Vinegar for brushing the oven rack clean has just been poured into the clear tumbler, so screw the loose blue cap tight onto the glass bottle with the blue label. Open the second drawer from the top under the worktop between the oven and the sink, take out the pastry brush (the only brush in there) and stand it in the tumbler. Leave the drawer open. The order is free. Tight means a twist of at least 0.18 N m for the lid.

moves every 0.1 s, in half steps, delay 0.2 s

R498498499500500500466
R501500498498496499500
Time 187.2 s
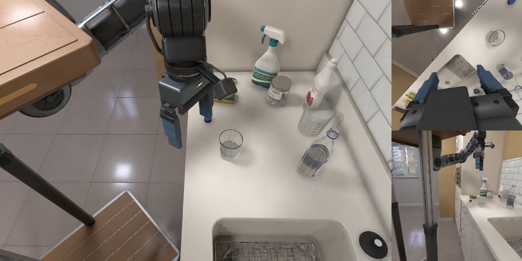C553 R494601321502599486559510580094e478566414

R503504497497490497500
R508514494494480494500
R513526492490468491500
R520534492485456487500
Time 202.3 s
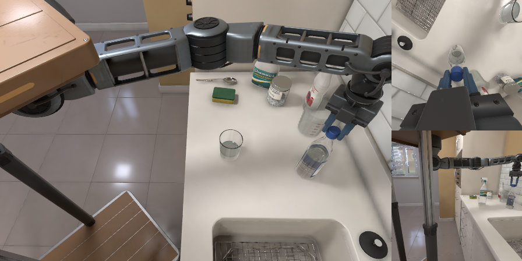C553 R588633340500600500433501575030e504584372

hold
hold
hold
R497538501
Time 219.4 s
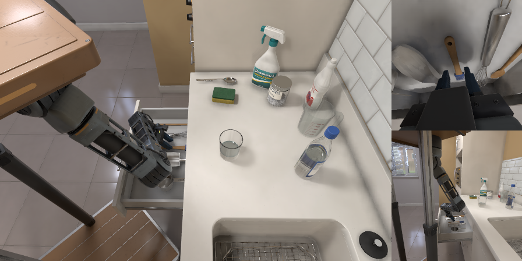C553 R461760414555584499502500600037e459676337

R503518499
hold
R500500500
hold
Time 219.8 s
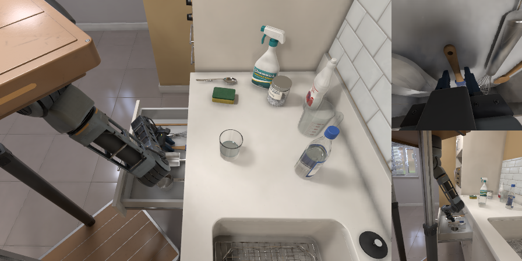C553 R461764414554584499502500600037e458677338

hold
R500500500500502500463
hold
hold
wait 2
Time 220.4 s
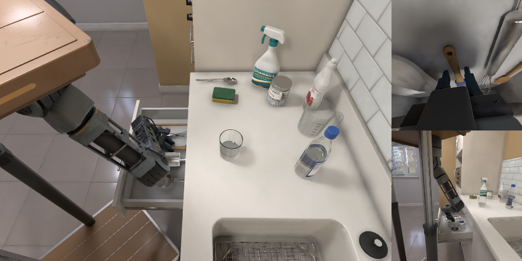C553 R461764414554584499502500600028e457677338

hold
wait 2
R499496497
R494490498
R490478499
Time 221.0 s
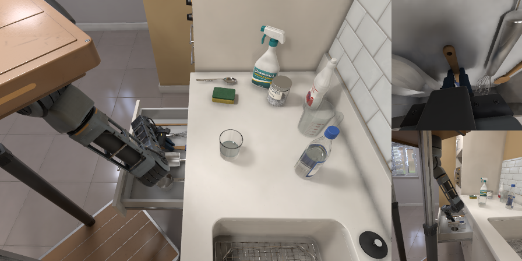C553 R461764414554584499502500600015e457677338

R484464499
R477454499
R477452499
R482460498e509494499
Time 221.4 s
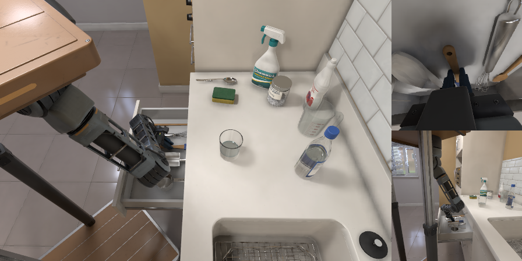C553 R459759414554584499502500600015e458676337

R485472500
R492482499
hold
R498496499
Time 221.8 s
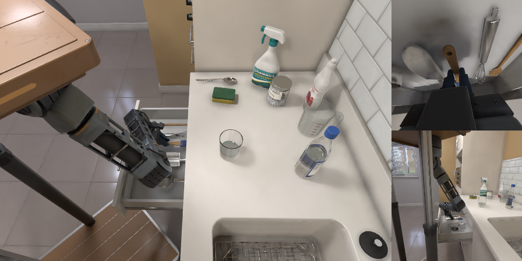C553 R455752414554584499502500600015e459676337

hold
hold
R498490499506502502500
R497480503511508504500
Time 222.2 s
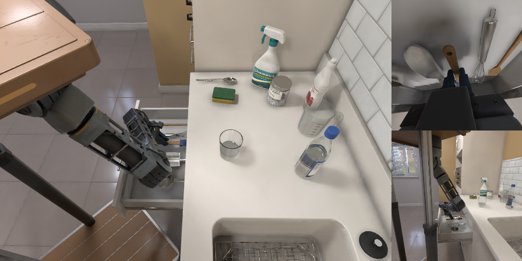C553 R455752414554584498503500600015e459676337

R496464507520518504500
R493448510529526507500
R491432514539532510500
R492422518544538512500e487500456
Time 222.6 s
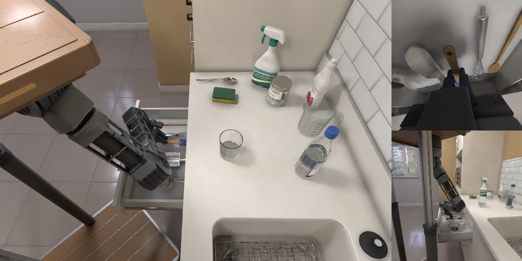C553 R454747415552586503512490599015e458676332

R491416520546542513500
R491414520546542513500
R493412521544542512500
R495410522544544512500e464512482
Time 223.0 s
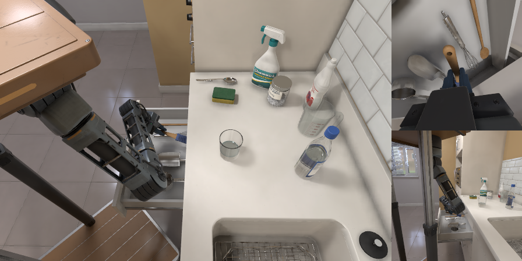C553 R452731419546587517541462583015e454676323

R497408522543546512500e463516492
R499408523543546512500e456520500
R503406524543546510500e450524511
R507404525541546509500e448526525
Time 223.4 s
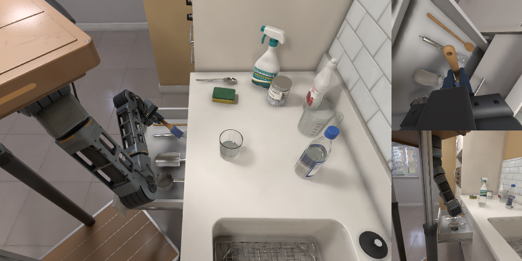C553 R452712424545584530568446550015e445680320

R511402525541548509500e443528540
R517400524539550510500e438528556
R524398523539552508500e432528573
R527398521537552508500
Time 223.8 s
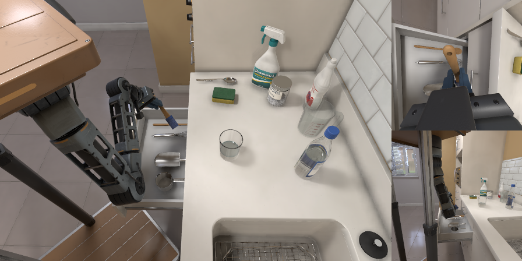C553 R454692429550578538583444506015e433686328

R535396515535552507500
R543396510534554507500
R551404499530554505500
R557410487525554506500
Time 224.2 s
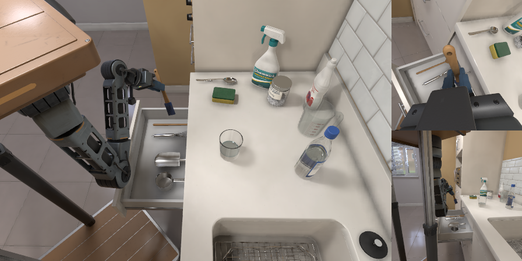C553 R460670434559572537580455460015e412690351

R571418468523554507500
R581426450520554509500
R588440434515548507500
R590452424511542506500
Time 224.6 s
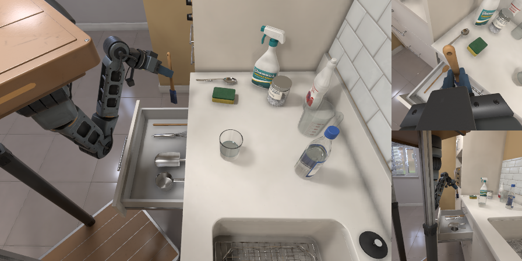C553 R474653430566570525559471425015e396683382

R586460416510536503500
R583462411508534502500e545456575
R579464406506532500500e547450576
R575464404506530500500e558450567
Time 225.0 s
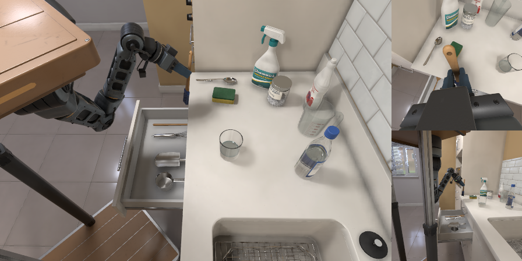C553 R492643414568572511535481408015e403673402

R570464401506530500500e574452551
R567464397506530500500e584448546
R565466397508532501500e582428558
R563468396510532503500e588422552
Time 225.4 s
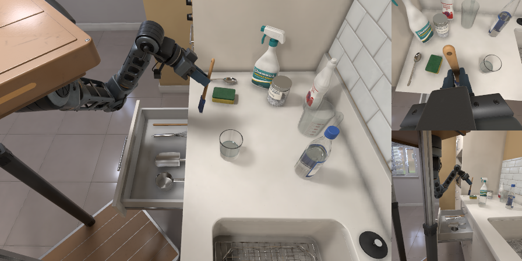C553 R507637397568573501516486402015e413664412

R561474396510532503500e598434527
R559484395511534504500
R550494409510530503500
R541500425508524502500
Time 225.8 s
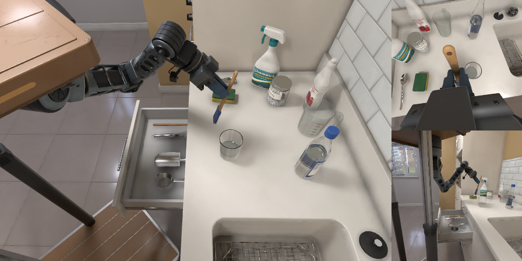C553 R522631373565575489490494401015e438647422

R528502446506518502500
R517500466504512501500
R507498483
hold
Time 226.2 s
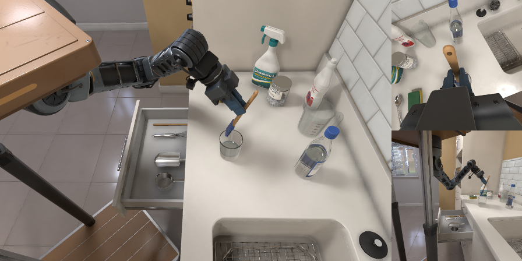C553 R531632359561578483474500404015e449643420

hold
R498496499
hold
R499504497502500501500
R501514498501500503500
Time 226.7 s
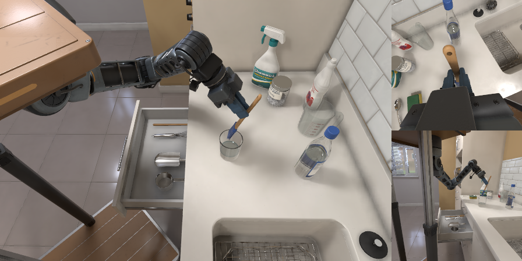C553 R531632358560578483473500404015e450643420

R503532499502500507500
R505546497503500509500e494512494
R506554496503500509500e492514493
R505554497503500509500
